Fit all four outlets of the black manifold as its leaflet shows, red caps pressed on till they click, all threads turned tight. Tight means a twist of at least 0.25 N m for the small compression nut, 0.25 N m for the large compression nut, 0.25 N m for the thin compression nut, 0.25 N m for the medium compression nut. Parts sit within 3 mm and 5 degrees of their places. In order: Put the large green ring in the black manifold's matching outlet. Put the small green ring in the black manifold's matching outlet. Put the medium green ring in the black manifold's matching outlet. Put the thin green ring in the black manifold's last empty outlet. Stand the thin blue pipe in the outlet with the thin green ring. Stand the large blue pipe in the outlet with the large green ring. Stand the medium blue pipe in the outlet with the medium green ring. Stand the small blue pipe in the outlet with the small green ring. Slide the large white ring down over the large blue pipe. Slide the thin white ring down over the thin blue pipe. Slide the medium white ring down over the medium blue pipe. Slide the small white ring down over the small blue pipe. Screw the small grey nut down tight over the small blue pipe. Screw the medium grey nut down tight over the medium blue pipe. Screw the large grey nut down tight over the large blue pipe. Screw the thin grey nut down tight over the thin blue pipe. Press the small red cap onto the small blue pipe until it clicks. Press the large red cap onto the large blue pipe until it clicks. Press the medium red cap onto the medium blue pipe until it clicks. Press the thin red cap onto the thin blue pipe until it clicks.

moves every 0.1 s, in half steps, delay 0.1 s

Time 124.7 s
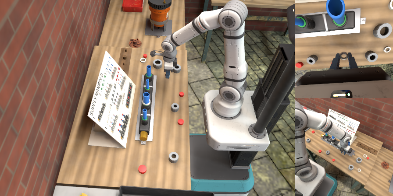C552 R528796520501600501506499600026e587674487

R432432445
R430434444499500502500
R430438444
R435452447
R440472453
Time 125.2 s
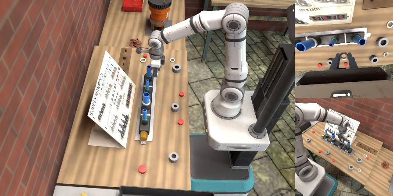C552 R510778505500600500506500600026e587674481

R461498469
R481516484
R495516495
hold
hold
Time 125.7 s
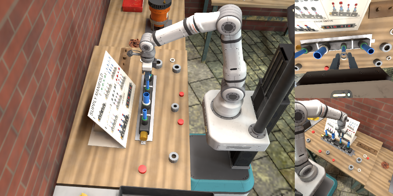C552 R501777497500600500506500600026e582675481

hold
hold
R502510499
R504522499
R504524499
R500522500
